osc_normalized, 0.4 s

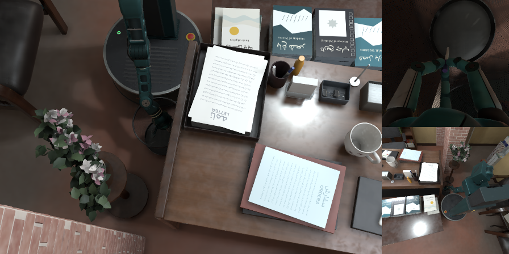R 401 113 161, 5 18 -98, -75 -64 -15, 5, tips 0 -10 152, 10 6 152, -10 6 152. Camera 992 368 2159, -29 -6 -96, -9 100 -4

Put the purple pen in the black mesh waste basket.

[0.000, 0.000, 0.000, 0.000, 0.000, 0.000, 0.88, 0.000, -0.050, 0.017, 0.078, 0.046, 0.039, -0.066, 0.058, 0.039]
